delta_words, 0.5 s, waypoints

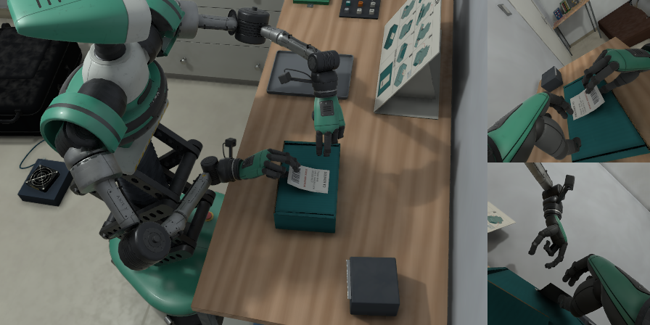R 0 1169 862, 89 41 -18, 41 -91 -6, 23, tips 15 26 125, 23 64 126, 6 64 125, -10 40 66, -21 39 60. L 82 1141 925, -2 100 0, -4 0 100, 44, tips 15 -17 124, 24 -76 125, 6 -76 126, -10 -40 66, -22 -39 60. Base. Camera 1290, -9 79 61, 99 11 0

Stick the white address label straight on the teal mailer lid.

R left 2 down 10 tipleft 1 close 1t499500500i499500500m500500500r500500499l500500500 L right 4 down 16 near 78 cw 1 close 1t500499500i500500500m500500500r500500500l500500499 B500500500
